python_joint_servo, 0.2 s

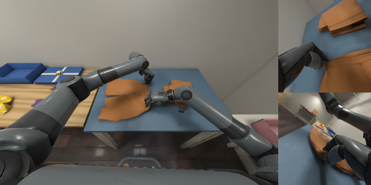R joints 15 53 -28 126 94 -52 -44, 441 -48 808, 4 41 -91, 10 90 42, 0, tips 17 44 121, 24 56 125, 6 54 124, -13 48 121. L joints 69 27 -63 73 79 -62 -13, 643 -38 804, -5 14 -99, -38 91 15, 0, tips 14 -43 124, 24 -54 125, 6 -54 126, -13 -48 121. Torso joints 550. Base. Head 2 50. Camera 127 3 1300, 64 2 -77, 3 -100 0
right.servo_j([0.258, 0.932, -0.493, 2.198, 1.639, -0.907, -0.759])
right.gripper.move(0.000)
right.move_thumb(0.017, 0.044, 0.121)
right.move_index(0.024, 0.056, 0.125)
right.move_middle(0.006, 0.054, 0.124)
right.move_ring(-0.013, 0.048, 0.121)
left.servo_j([1.205, 0.473, -1.100, 1.273, 1.374, -1.089, -0.234])
left.gripper.move(0.000)
left.move_thumb(0.014, -0.043, 0.124)
left.move_index(0.024, -0.054, 0.125)
left.move_middle(0.006, -0.054, 0.126)
left.move_ring(-0.013, -0.048, 0.121)
torso.move(0.550)
base.move(0.000, 0.000, 0.000)
head.move(0.034, 0.872)

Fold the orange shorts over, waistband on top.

right.servo_j([0.242, 0.939, -0.495, 2.205, 1.617, -0.889, -0.749])
right.move_thumb(0.021, 0.069, 0.108)
right.move_index(0.022, 0.037, 0.116)
right.move_middle(0.006, 0.044, 0.119)
right.move_ring(-0.013, 0.049, 0.121)
left.servo_j([1.220, 0.442, -1.115, 1.232, 1.371, -1.106, -0.226])
left.move_thumb(0.022, -0.081, 0.104)
left.move_index(0.022, -0.031, 0.115)
left.move_middle(0.006, -0.040, 0.118)
